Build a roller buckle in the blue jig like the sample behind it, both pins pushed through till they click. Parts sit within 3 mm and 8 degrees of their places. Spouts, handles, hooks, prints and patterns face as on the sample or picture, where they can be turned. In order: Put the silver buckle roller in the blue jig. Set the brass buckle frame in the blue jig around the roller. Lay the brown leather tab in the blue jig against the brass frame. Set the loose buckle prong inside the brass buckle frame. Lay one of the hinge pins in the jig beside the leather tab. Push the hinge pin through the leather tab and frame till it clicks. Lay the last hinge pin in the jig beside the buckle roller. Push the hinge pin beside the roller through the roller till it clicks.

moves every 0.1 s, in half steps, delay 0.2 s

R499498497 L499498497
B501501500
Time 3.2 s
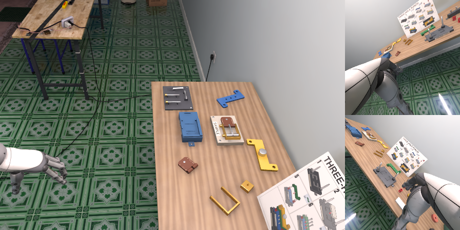C543 R495653242500600500591500543104t509490633i525612635m507613635r489613631e488627145 L420667347500600500410500457104t509510633i525388635m506387635r489387631e317653346

B502505499
B504511497
B506516496
B509521495
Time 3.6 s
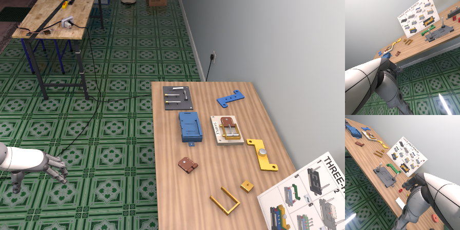C543 R495653243500600500591500542104t509490633i525612635m507613635r489613631e488627146 L421666348500600500409500458104t509510633i525388635m506387635r489387631e317652347

B511526494
B512531492
B514536491
B516540490
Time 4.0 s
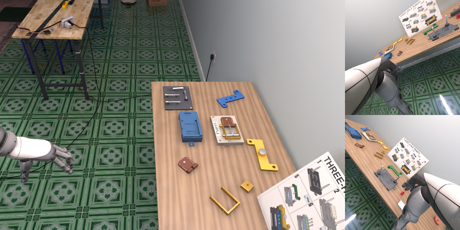C543 R496653251500600500591500541104t509490633i525612635m507613635r489613631e486627154 L423666358500600500409500459104t509510633i525388635m506387635r489387631e319652357

B518544489
B520548488
B522552487
B523555486
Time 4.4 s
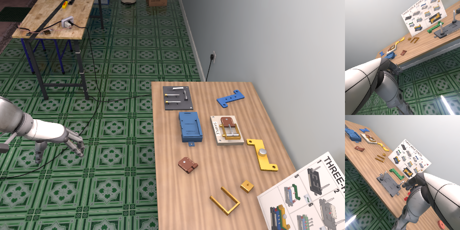C543 R496653266500600500593500538104t509490633i525612635m507613635r489613631e484627168 L427666375500600500407500462104t509510633i525388635m506387635r489387631e322653377

L496498498 B524558485
B525561485
B526563485
B527565484
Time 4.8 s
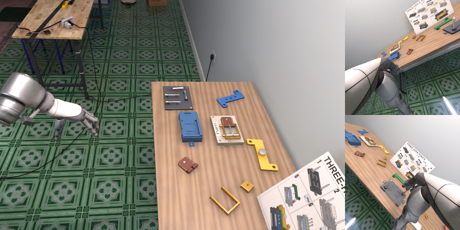C543 R498653284500600500594500534104t509490633i525612635m507613635r489613631e482627189 L433666395500600500406500466104t509510633i525388635m506387635r489387631e329653404

B527566483
B528567483
B528568483
B528569483
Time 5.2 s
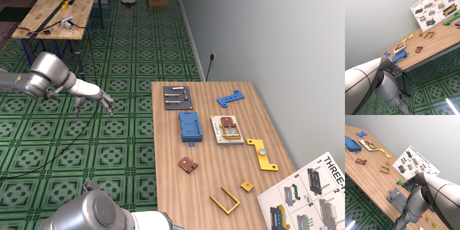C543 R501653310500600500596500529104t509490633i525612635m507613635r489613631e480627213 L442667425500600500404500471104t509510633i525388635m506387635r489387631e338653435

B528568483
B529568483
B528567484
B527566484
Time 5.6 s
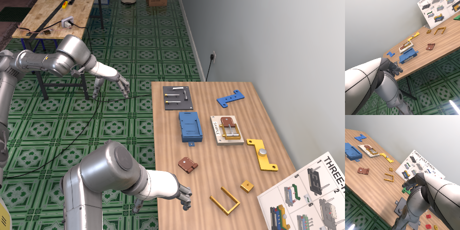C543 R505653335500600500597500524104t509490633i525612635m507613635r489613631e479627239 L453667453500600500403500476104t509510633i525388635m506387635r489387631e349653468

B526564484
B526562484
B525559485
B523556486
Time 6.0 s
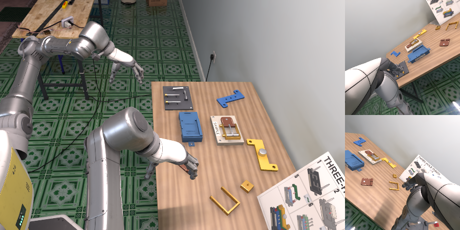C543 R511653358500600500598500519104t509490633i525612635m507613635r489613631e480627264 L464667479500600500402500481104t509510633i525388635m506387635r489387631e362653499

B522553487
B521550487
B519546489
B517542490
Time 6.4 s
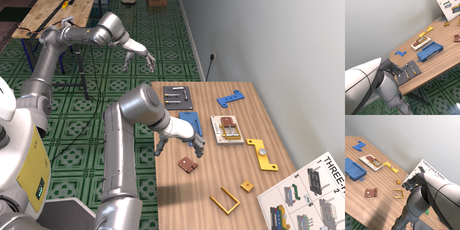C543 R517653378500600500599500515104t509490633i525612635m507613635r489613631e482627285 L475666500500600500401500485104t509510633i525388635m506387635r489387631e374653526

B515538491
B513533491
B511528493
B510524494
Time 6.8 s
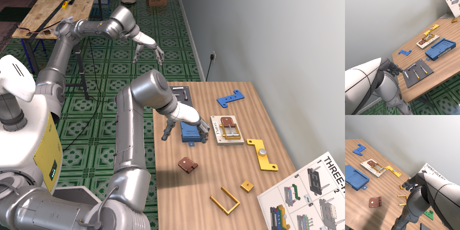C543 R522653392500600500599500512104t509490633i525612635m507613635r489613631e484627301 L483667516500600500401500488104t509510633i525388635m506387635r489387631e383653545

B508519495
B505513497
B503508498
hold
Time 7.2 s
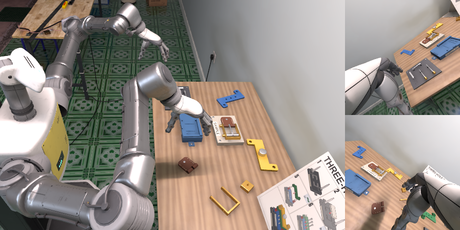C543 R524653400500600500599500510104t509490633i525612635m507613635r489613631e485627310 L488667524500600500401500490104t509510633i525388635m506387635r489387631e390653556

hold
hold
hold
hold
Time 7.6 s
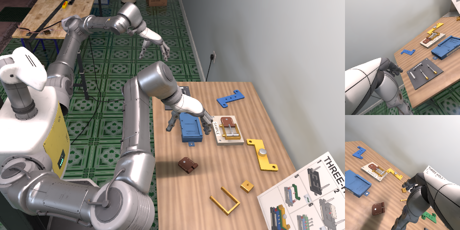C543 R524653400500600500599500510104t509490633i525612635m507613635r489613631e485627312 L489666524500600500401500490104t509510633i525388635m506387635r489387631e391653558

hold
Ri498500500m499491500r500498500
Ri496500500m498468493r499474500
Ri493500500m499444471r499442481
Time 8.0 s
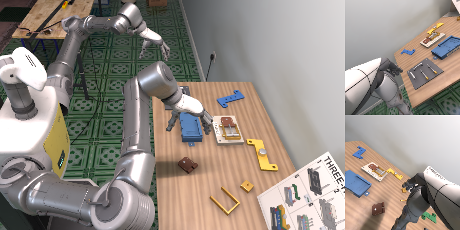C543 R525653400500600500599500510104t509490633i525612635m506612635r489613631e486627312 L489667525500600500401500490104t509510633i525388635m506387635r489387631e391653558

Ri494500499m501450453r500438454
Rm503471456r501464447
Ri498502499r501488465
Rm500498491r501498487
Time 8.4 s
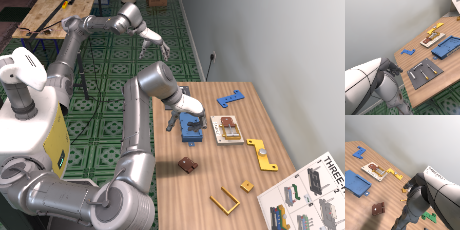C543 R525653400500600500599500510077t509490633i518610635m505556606r488554610e486627312 L489667525500600500401500490104t509510633i525388635m506387635r489387631e391653558

Rm500500497r501500493
hold
Li498500500m499509500r500503500
Li496500500m499532493r499526500
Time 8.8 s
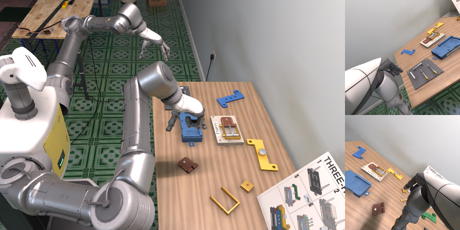C543 R525653400500600500599500510072t509490633i516610635m507547581r489543573e486627312 L489667525500600500401500490104t509510633i525388635m506387635r489387631e391653558

Li493500500m499556471r499558482
Li494500500m501550453r500562454
Lm503528456r501537447
Lr501511465
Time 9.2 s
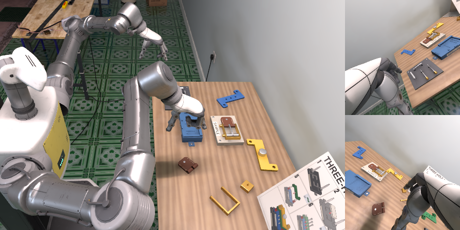C543 R525653400500600500599500510072t509490633i516610635m507547580r489544571e486627312 L489667525500600500401500490088t509510633i520388635m504424625r487419629e391653558

Lm500502491r501502487
Li499500500m500501497r501500493
hold
hold
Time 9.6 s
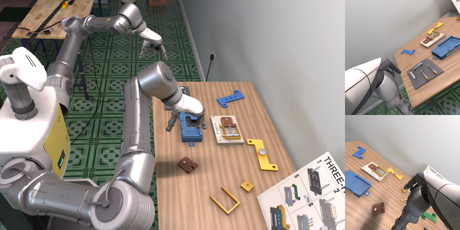C543 R525653400500600500599500510072t509490633i516610635m507547580r489544571e486627312 L489667525500600500401500490074t509510633i517388634m507452581r489457576e391653558

hold
hold
R499500497t500502501i500501500 L499498497t500498501i500504501
R504504491500498500500t501506501i500497501 L505502498t501494501i500507501
R510510485500494500500t501509501i500494501 L514510498500498500500t501491501i500509501
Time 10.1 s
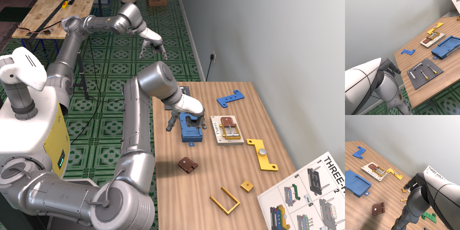C543 R525653400500600500599500510072t509490633i516610635m507547580r489544571e486627312 L489667525500600500401500490073t509510633i516388634m507453580r489456571e391653558

R520522472500488500500t502510500i500490500 L528522498501496498500t501490500i500510500
R531536459500482500500i500490499 L543532498501494498500i500510500e477372451
R541548447502478501500i500492499 L560542500501490498500i500510500e496330420
R550556437503474499500t501502499i500492500 L573550495502490496500t500498499i500504500
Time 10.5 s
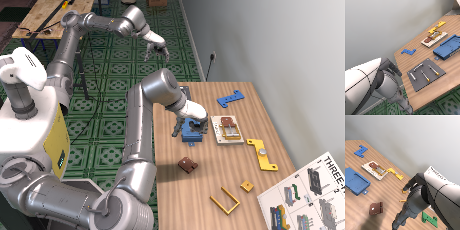C543 R528656396500600499599500517056t510501636i516600636m507547580r489544571e485630309 L494670525500600500401500488056t510499636i516401636m507453580r489456571e390646556

R556562434501472498500t501505500i500491500 L582558495500490496500t501494500i500504500
R558564435500470500500t501509500i500489500 L583562498500490496500t501495500
R555562436500470500500t502510500i500489500 L572564499500490496500t501496500
R553560435501472498500t502511500i500489500 L557562496500492496500t501496500e576508485
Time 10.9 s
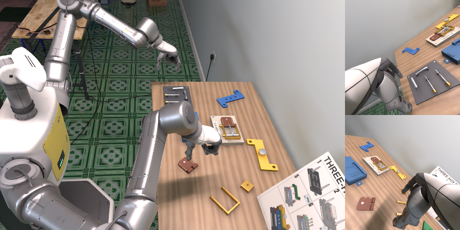C543 R540669383500600500593500536046t511506634i516589635m507547580r489544571e483641296 L510682525500600501402500481047t511494634i516408635m507453580r489456571e396616540

R553560435501472498500t502510500i500489500 L537560498t500499500i500502500e554536512
R552558438501472498500t501509500i500489500 L520556501t500492500i501509500m500500498r500500498e533536518
R545550448501474498500t501508500i500495500 L506542501t500499500i500499500m499500500r499500500
R534540456500478500500t501508500i500495500 L500526500t500499500i500497500m500500501r500500501
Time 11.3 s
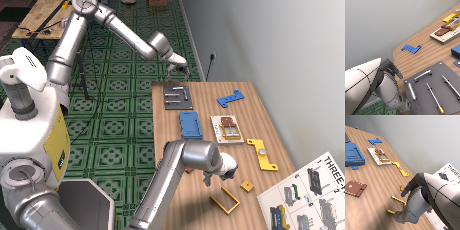C543 R552683370500600500583500556026t513519634i516575635m507547580r489544571e479652287 L521696524501600501403501476043t512491634i516411636m507453580r489456571e412615535

R520528472500488500500t502509500i500496500 L498510499m500500501r500500501
R508520488t500501500i500498500
R502510496t500509498i501489497m500500499r500500499
Rt500500501i500499500m500499500r500499500
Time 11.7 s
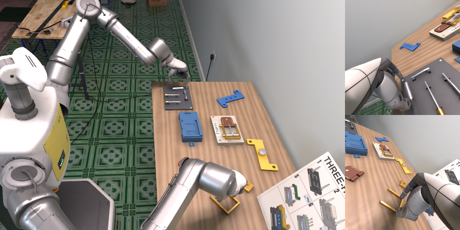C543 R559691362500600500575500566013t515529634i517568636m507547580r489544571e478658284 L522701524502600501403502476041t512488634i516410636m507453580r489456572e414618537

Rt501503501m500500501
Rt500500501i500504501m500500501r500500501
Rt501511497i501491497m500500498r500501498
Rt500502500i499501500m500500499r500501500
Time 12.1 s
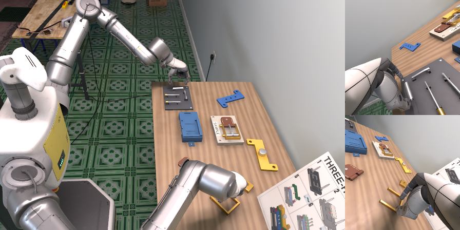C543 R559692362500600500575500566009t515531635i517566635m507547581r489543571e478658284 L522701524502600501403502476041t512488634i516410636m507453580r489456571e414618537

hold
Rm500500501
Rt500499500
Ri500501500r500499500
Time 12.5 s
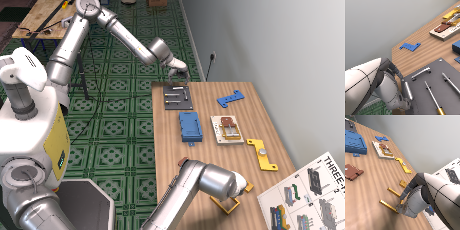C543 R559692362500600500575500566006t516534634i517566635m507547580r489544571e478658284 L522701524502600501403502476041t512488634i516410636m507453580r489456571e414618537

hold
hold
R496498498 L496498498
R496496498 L496496498
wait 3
L498508499
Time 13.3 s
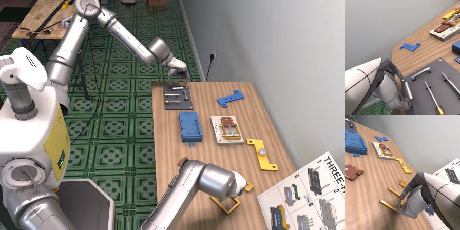C543 R559692362500600500575500566007t516534634i517567635m507547580r489543571e478658284 L522700524502600501403502476041t512488634i516410636m507453580r489456571e414618537

L499516502
L499522502
L497524501
L498522499
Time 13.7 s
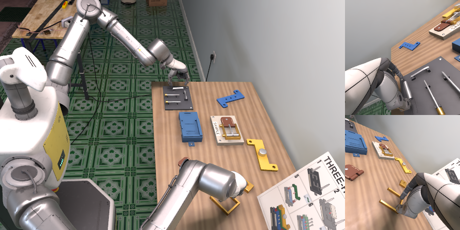C543 R559692362500600500575500566007t516534634i517567635m507547580r489543571e478658284 L522703525502600501403502476041t512488634i516410636m507453580r489456571e415619537

L498516499
hold
hold
hold
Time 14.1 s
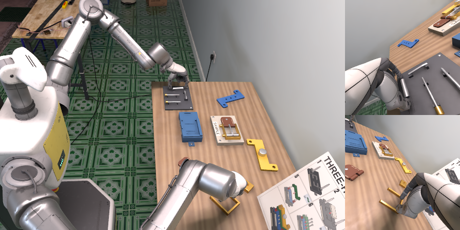C543 R559692362500600500575500566007t516534634i517567635m507547580r489543571e478658284 L522708525502600501403502476041t512488634i516410636m507453580r489456571e417620537

Lt501498500i500503500
Lt501496500i500505500
hold
Li500505500
Li500505500
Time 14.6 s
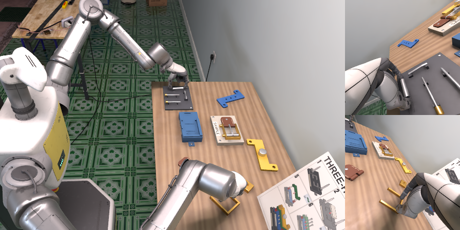C543 R559692362500600500575500566007t516534634i517567635m507547580r489543571e478658284 L522707525502600501403502476036t513486634i516413636m507453580r489456571e417620538

Lt500499500i500505500
Lt500501500i500502500
Lt500495499i500505499m500500498r500500498
Lt500492499i500507499m500500496r500500497
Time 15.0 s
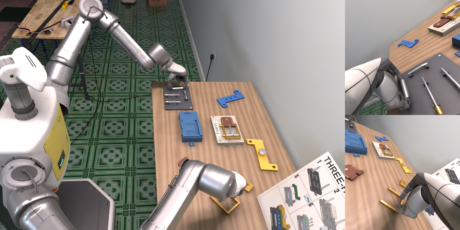C543 R559692362500600500575500566007t516534634i517567635m507547580r489543571e478658284 L522707525502600501403502476034t513486634i516417636m507453580r489456571e417620538

Lt500492499r500500497
Lt501490499i501509499m500500497r500500497
Lt500491499m500500497r500500497
L498496499t500491500m500500497r500500497
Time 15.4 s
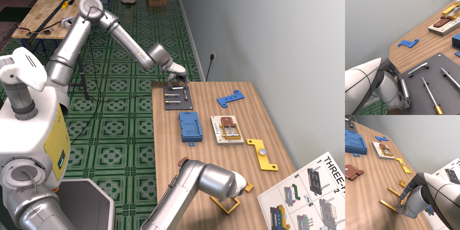C543 R559692362500600500575500566007t516534634i517567635m507547580r489543571e478658284 L522707525502600501403502476033t513485634i516418635m507453577r489456569e417620538

L498490499t500491500m500500497r500499497
L498482499t500491499m500500497r500499497
L498474499t500491499m500500497r500499497
L498472499t500491499m500500497r500499497
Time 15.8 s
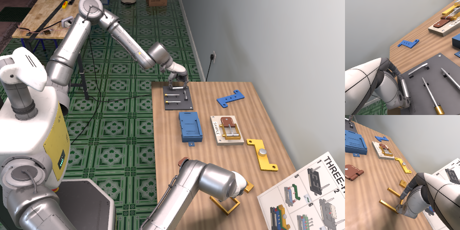C543 R559692362500600500575500566007t516534634i517567635m507547580r489543571e478658284 L522706525502600501403502476033t513484634i516418635m507453573r489456564e416620537

L498472499t500491499m500499497
L498478499t500491499r500499498
Lt500491499r500499499
Lt500491499
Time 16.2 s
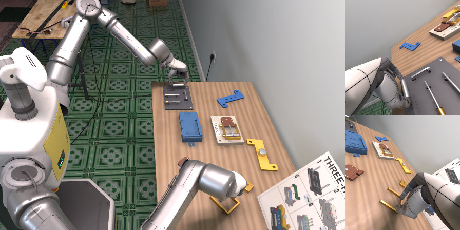C543 R559692362500600500575500566007t516534634i517567635m507547580r489543571e478658284 L522701525502600501403502476033t513484634i516418635m507452569r489455561e415618537

Lt500491499
Lt500491499
L496492498t500491499
L496482498t500491499
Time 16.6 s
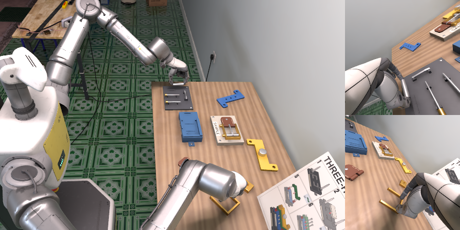C543 R559692362500600500575500566007t516534634i517567635m507547580r489543571e478658284 L522701525502600501403502476033t513484634i516418635m507452568r489454560e414618537

L500466491t500491499
L502450477t500491499
L504452449500502500500t500491499e510486485
L508468418500504500500t500491499e526492483
